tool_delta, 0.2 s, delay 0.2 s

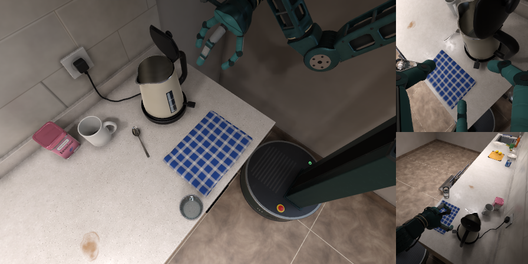R 34 441 451, -50 82 -27, 40 49 77, 96, tips 0 -57 153, 48 28 153, -49 28 153. Camera 723, 0 90 43, 100 0 0

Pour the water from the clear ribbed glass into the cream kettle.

R444464515478504473521t500490500i509505500m491505500
